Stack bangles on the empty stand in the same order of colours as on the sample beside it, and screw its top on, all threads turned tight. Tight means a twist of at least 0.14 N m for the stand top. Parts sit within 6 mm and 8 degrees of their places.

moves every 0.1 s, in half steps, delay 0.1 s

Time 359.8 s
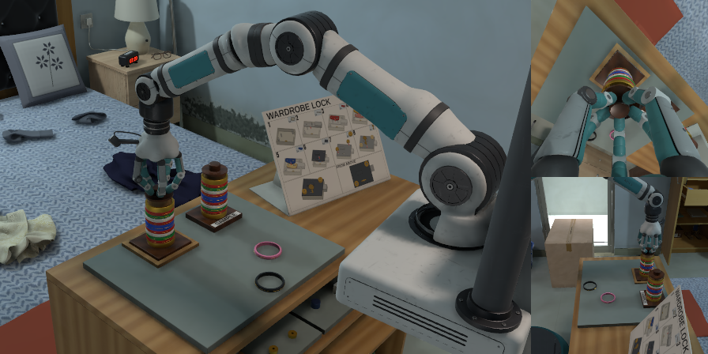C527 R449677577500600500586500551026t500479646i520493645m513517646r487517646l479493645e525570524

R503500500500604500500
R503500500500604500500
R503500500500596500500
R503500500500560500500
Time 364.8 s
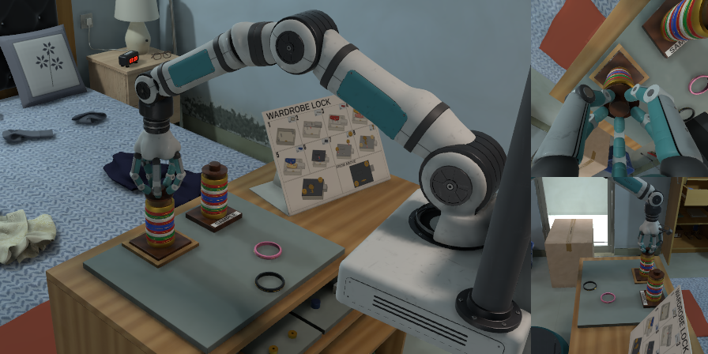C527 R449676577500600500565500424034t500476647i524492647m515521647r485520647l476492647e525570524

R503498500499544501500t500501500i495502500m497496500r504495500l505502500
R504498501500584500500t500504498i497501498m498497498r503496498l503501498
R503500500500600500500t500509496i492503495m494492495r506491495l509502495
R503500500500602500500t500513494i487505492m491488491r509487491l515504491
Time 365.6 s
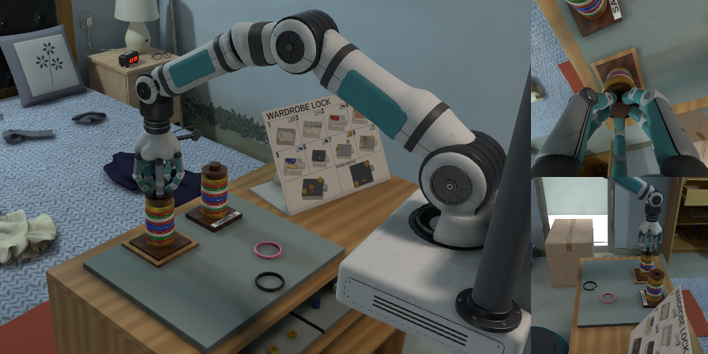C527 R450676577500600500450500413026t500480647i520493646m513517647r488518647l480494646e525570524

R503498500500604500500
R503498500500604500500
R503498500500604500500
R501498501500604500500
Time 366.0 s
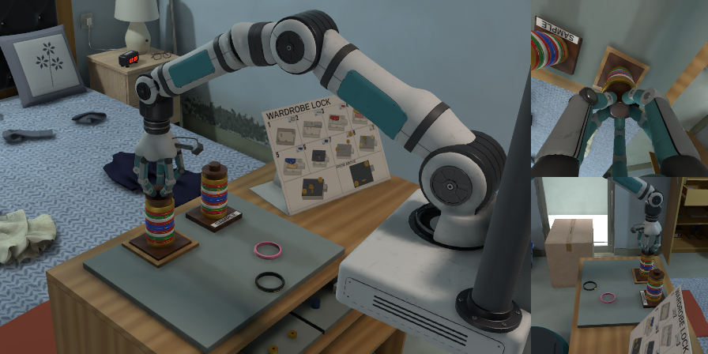C527 R450676577500600500403500475026t500480647i520493646m513517647r488518647l480494646e525570524

R501498501500602500500
R504498501500602500500
R504498501500604500500
R503498503500604500500
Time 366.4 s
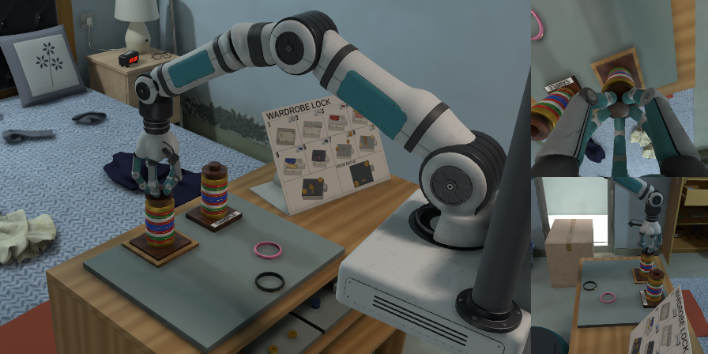C527 R450676577501600500414500551026t500479647i520493646m513517647r488518647l480494646e525570524

R504498501501604501500
R504498501501604501500
R503498500500604500500
R503496500500604500500
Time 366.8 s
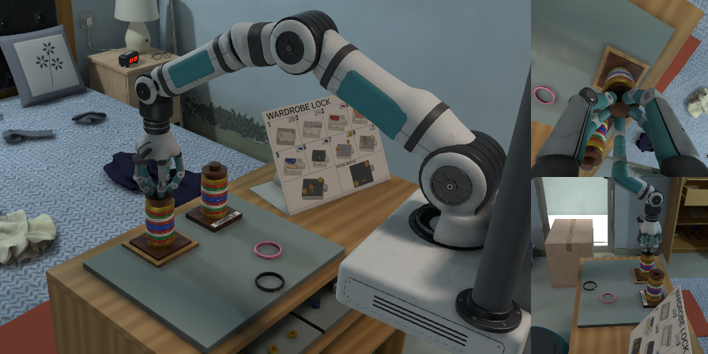C527 R449676577500600500476500597026t500479647i520493646m513517647r488518647l480494646e525570524

R504498501500604500500i486506492m489488491r508485491l515503492
R504498501500604500500
R504498501501604501500
R503498500501604501500
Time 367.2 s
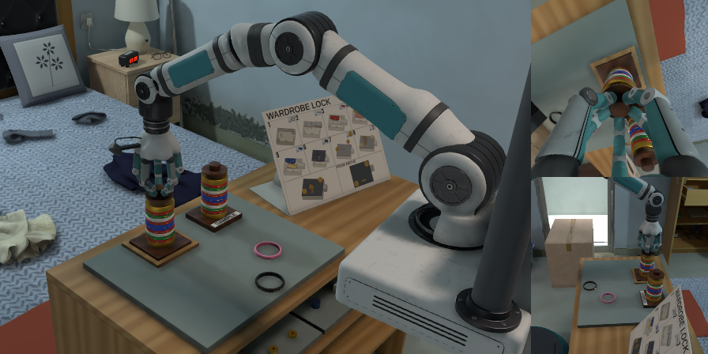C527 R449676577500600500553500585026t500479647i520493646m512517646r487517647l480493646e525570524

R504496498500604500500
R504498501500604500500
R503498500500602500500
R504498498500602500500
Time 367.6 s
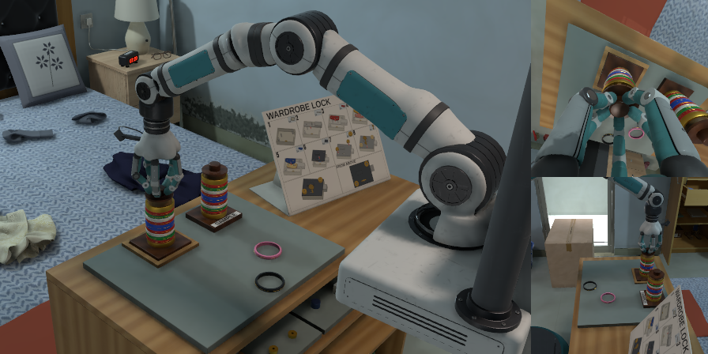C527 R449676577500600500598500522026t500479647i520494646m512517646r487517647l480493646e525570524

R504498498500604500500
R503496500500576500500i487505493m491488492r510486491l515505492
R503496500500534500500
hold
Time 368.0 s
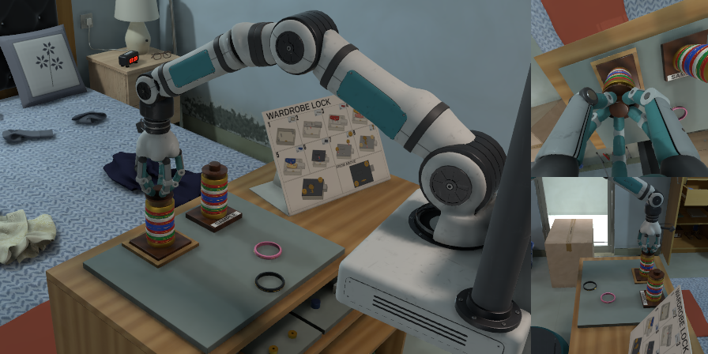C527 R449676577500600500592500460026t500479647i520494646m512517646r487517647l480493646e525570524

hold
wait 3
R504496498
hold
Ri486504493l515506492
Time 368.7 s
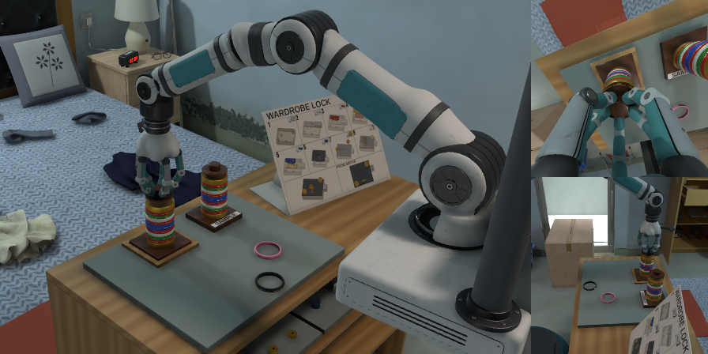C527 R450676577500600500591500459026t500479647i520494646m512517646r487517647l480493646e526570524

hold
Rt500511495i487504494m492488493r509487492
Rt500505498i494502497m496494497r505493497l507502497
R503494500t500500499i500501500m499500500r500500501l500499500
Rt500499500i501500500m500501500r500501500
Rr500500499l499500499
Rt500500499i500500499m500501499r500501499l499500499
Rt500499499i501500499m501501499r499501499
R503498500500472500500t500495499i505499499m503504499r497504499l495499500
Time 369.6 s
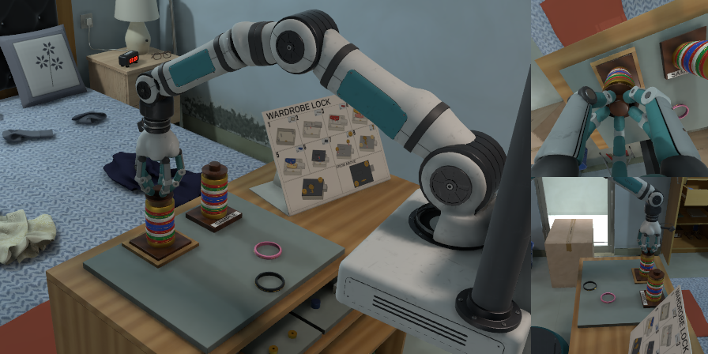C527 R450676577500600500591500459030t500477647i522493647m513519647r486519647l478492646e526570524

R503498500500430500500t500493500i507498500m504505500r497504500l495499500
R501498499500404500500t500496500i505498500m503503500
R503498500500398500500i502499501m501501501
R503498500500396500500
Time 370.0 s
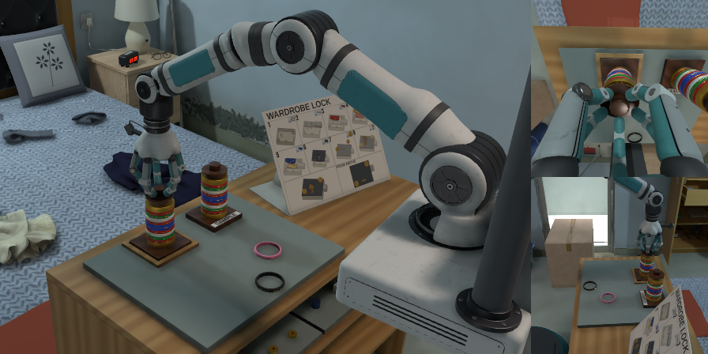C527 R449676577500600500600500503041t500471647i527491646m516523646r484522647l473491646e525570524

R503498500500396500500
R503498500499398501500
R503498500499398501500
R504498501500396500500
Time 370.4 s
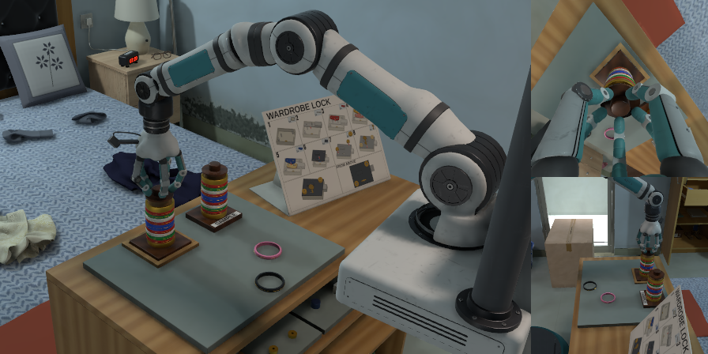C527 R449676577500600500568500573041t500471647i528491647m516523647r483523647l473491646e525570524

R503498500500396500500
R503498500500396500500
R503498500500396500500
R503496500500396500500
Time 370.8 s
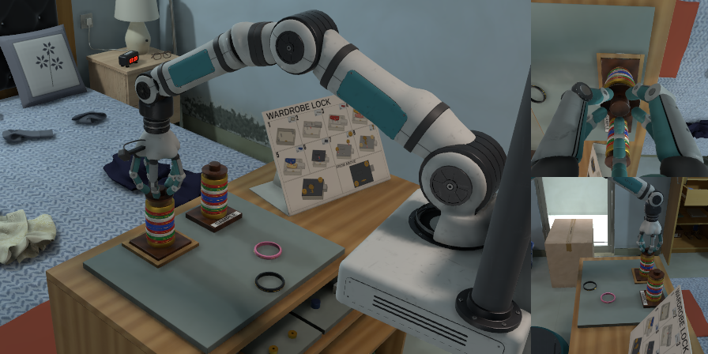C527 R450676577500600500495500600041t500471647i528491647m516523647r483523647l473491646e525570524

R503496500499398501500
R503498500499398501500
R503498500500396500500
R503498500500396500500
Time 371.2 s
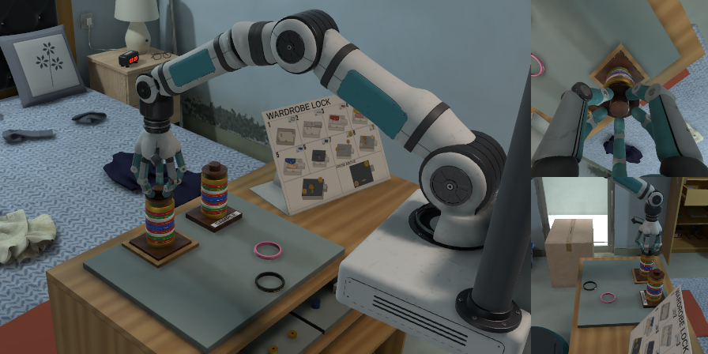C527 R450676577500600500426500567041t500471647i528491647m516523647r483523647l473491646e526569524

R503498500500396500500
R503498500500396500500
R503498500500396500500
R503498500500398500500
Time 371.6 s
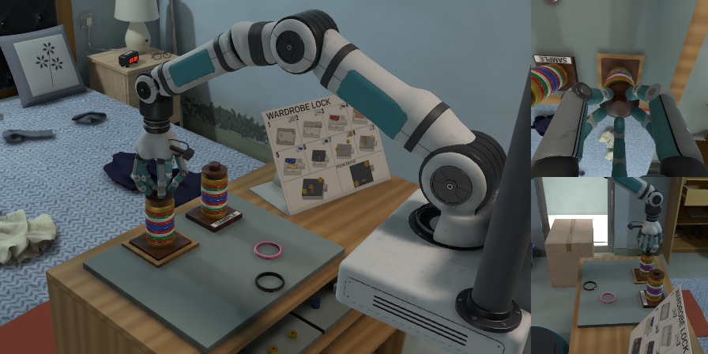C527 R450676577500600500400500493041t500471647i528491647m516523647r483523647l473491646e525570524

R503498500500398500500
R503498500500396500500
R503498500499396501500
R501498501499396501500
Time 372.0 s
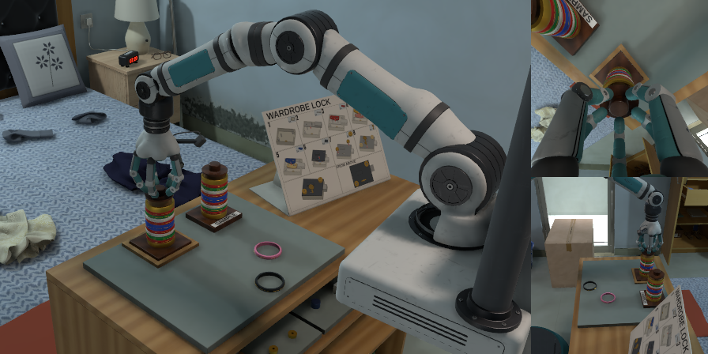C527 R450676577501600500435500424041t500471647i528491647m516523647r483523647l473491646e525570524

R501498501501396501500
R503498500501398501500
R504496498500398500500
R503496500500396500500
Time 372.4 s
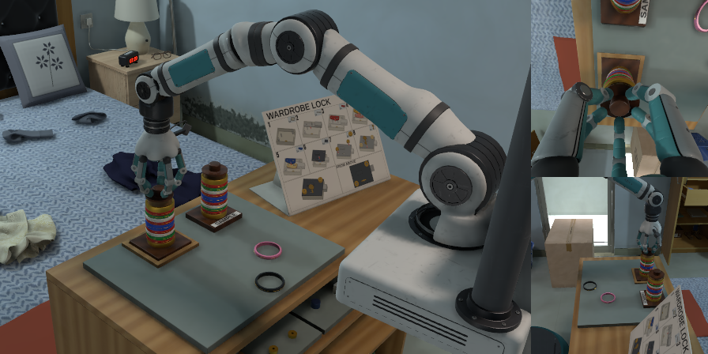C527 R449676577500600500508500400041t500471647i528491647m516523647r483523647l473491646e525570524

R503498500500408500500
R503498500500450500500
R503498500500486500500
hold
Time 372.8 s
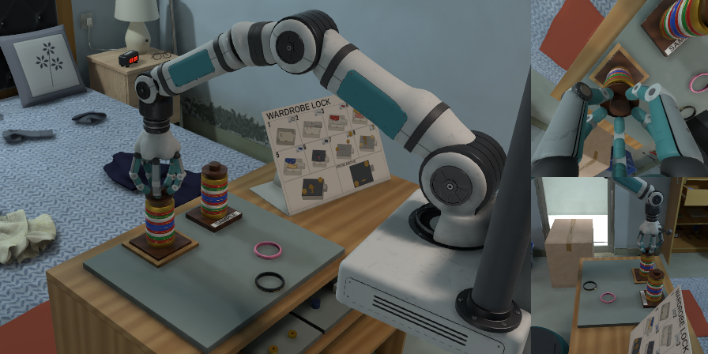C527 R449676577500600500564500423041t500471647i528491647m516523647r483523647l473491646e525570524

hold
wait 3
R504500501
hold
hold
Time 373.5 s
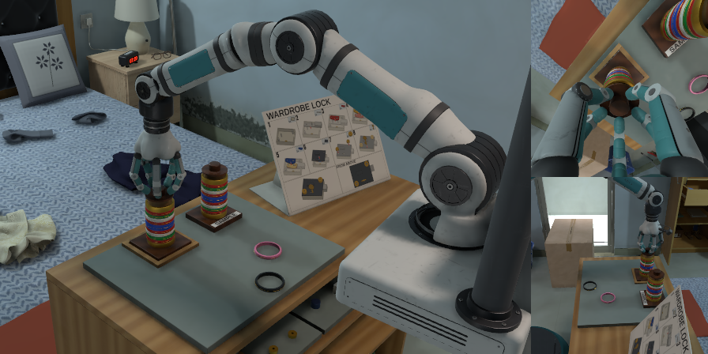C527 R450676577500600500565500424041t500471647i528491647m516523647r483523647l473491646e525570524

hold
Rt500502500i497501500m499498500r502498500l502500500
R503500500t500506500i494502500m497495500r504495500l505501500
Rt500509500i491503500m495492500r506493500l508503500
R501498501500506500500t500510500i494502500m497495500r503496500l510503500
R503498500500544500500t500501500i494502500m496495500r504495500l504502500
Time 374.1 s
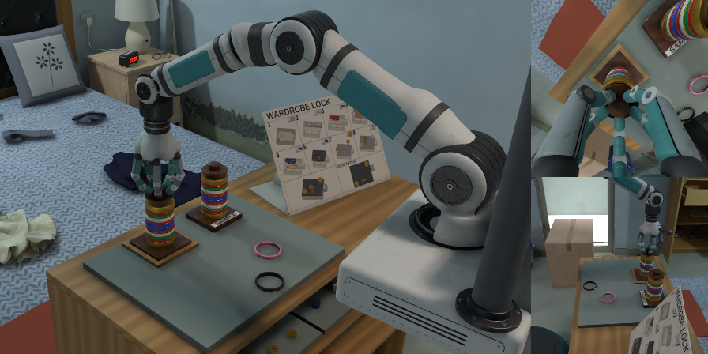C527 R450676577500600500564500423029t500477647i522493647m513518647r487519647l478493647e525570524

R503498500500584500500t500503498i495501497m497496497r503495497l503501498
R503500500500600500500t500507496i490504494m492491494r506490494l508502495
R503500500501602501500t500512494i485506491m489488491r509486491l514504492
R503498500501604501500m489487491r510486491l515504492
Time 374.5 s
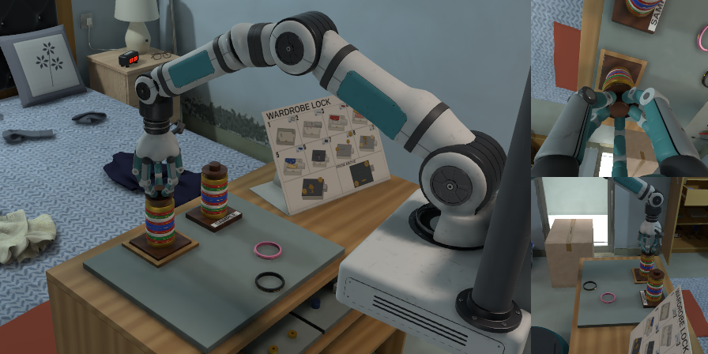C527 R450676577500600500508500400027t500478647i520493647m513517647r488518647l479494646e525570524

R503498500500604500500
R501496501500604500500i486506492
R503496500500604500500m489488492
R503496500500604500500l514503493
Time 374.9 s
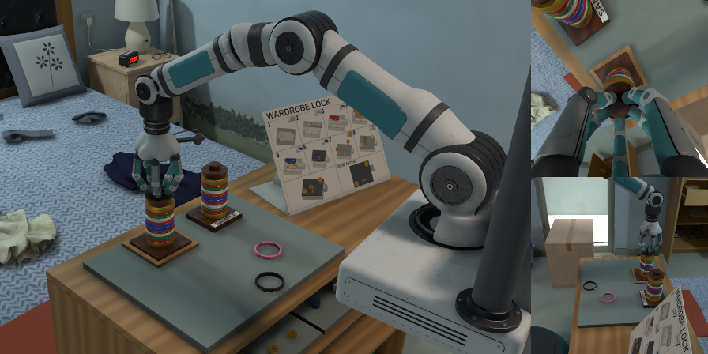C527 R449676577500600500434500425026t500479647i520493647m513516647r488518647l479494646e525570524

R503496500500604500500
R503498500500604500500
R503498500501604501500
R504496501501604501500
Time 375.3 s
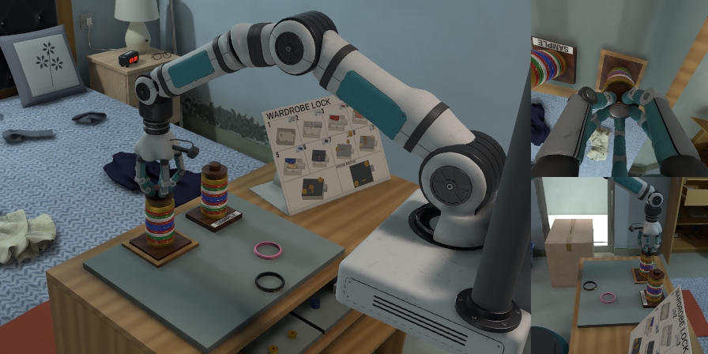C527 R449677577500600500400500494026t500479647i520493646m513516647r488518647l479493646e525570524

R504496501500602500500
R504498501500602500500
R503498500500604500500
R503498500500604500500
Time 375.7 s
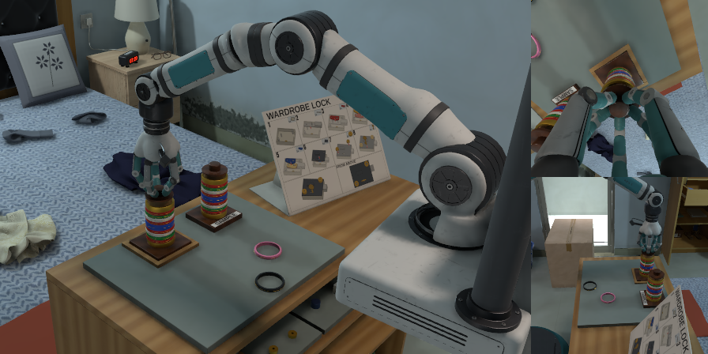C527 R449677577500600500426500567026t500479647i520493646m513516647r488518647l479493646e525570524

R504496501500604500500
R504496501500604500500
R504498501500604500500i486507492r509485491
R503498500500604500500
